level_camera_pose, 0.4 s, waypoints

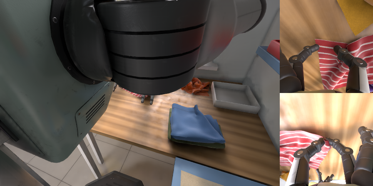R 45 429 602, -9 99 5, -34 1 -94, 0, tips 0 -11 146, 23 77 145, 0 5 148, -23 89 140. L -126 460 756, 7 99 -8, 77 0 64, 33, tips 0 26 145, 23 -102 129, 0 -24 147, -23 -103 129. Base. Camera 482, -3 58 82, 100 5 0
R511607400491599505466501406000t500500500i500500500m500500500r500500500 L468615439507599492577500564033t500500500i500500500m500500500r500500500 B500500500

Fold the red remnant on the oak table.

Rt500532480m500455462r500501499 L468616439507599493577500564028t500497500m500504500
